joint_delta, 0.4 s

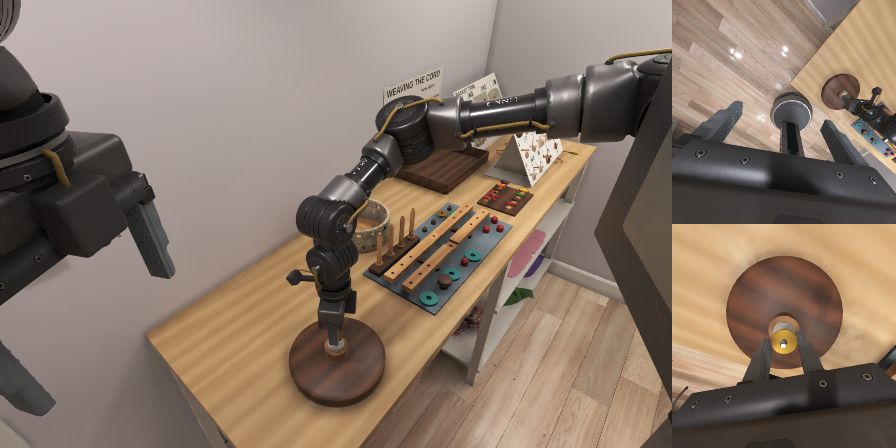R joints 78 13 -109 77 -65 -8 -34, 543 -123 908, 3 1 -100, 15 -99 -1, 34. L joints 134 14 -131 74 -77 48 139, 587 236 1352, 0 0 -100, 0 -100 0, 110. Torso joints 893. Camera 367 357 1552, 25 -78 -58, -96 -28 -5

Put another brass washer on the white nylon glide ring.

R497498499496502499498466 L500500501501500500501500
